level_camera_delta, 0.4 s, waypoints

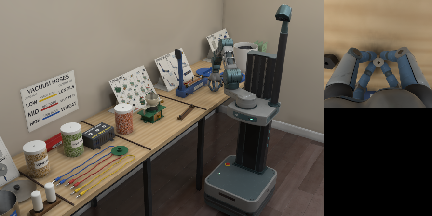R 443 1261 2866, 0 100 0, -99 0 -14, 21, tips 0 -18 157, 21 0 157, 0 22 157, -20 0 157. Base. Camera 1280, -1 45 89, 100 1 0

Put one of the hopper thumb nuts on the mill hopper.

R500489500500499501485t500507497i491500496m500490495r511500495 B500500501
